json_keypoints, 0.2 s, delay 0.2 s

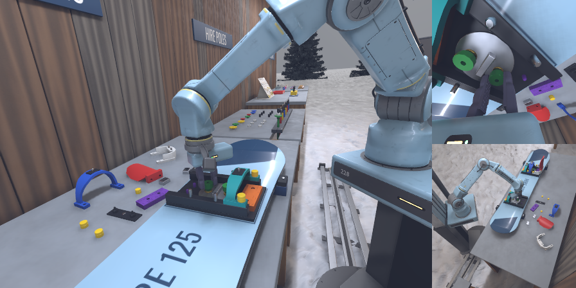R 627 -45 79, -1 0 -100, 98 19 -1, 23. Base. Camera 715 425 325, -25 -92 -30, -96 28 -7
{"arm": {"points": [627.6, -44.0, 198.9, 605.8, -48.7, 79.1, 647.8, -40.5, 78.8]}, "base": [0.0, 0.0, 0.000]}

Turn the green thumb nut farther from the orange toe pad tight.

{"arm": {"points": [629.1, -47.1, 197.9, 617.4, -46.6, 78.0, 637.2, -49.3, 77.8]}}
